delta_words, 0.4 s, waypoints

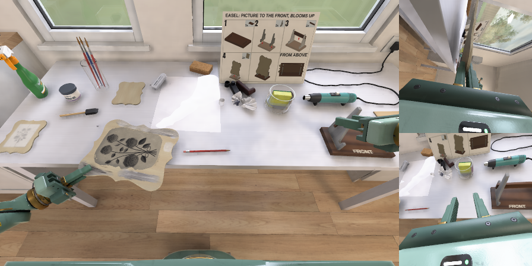R 385 353 295, -12 64 76, 99 1 15, 36. L -360 539 243, 78 1 62, 1 -100 -1, 4. Base. Head 0 54. Camera 581, 0 81 59, 100 0 0

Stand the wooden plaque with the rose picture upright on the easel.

R right 0 L right 78 up 108 away 9 tipaway 16 cw 17 tipleft 11 close 4 B500500500 E500499
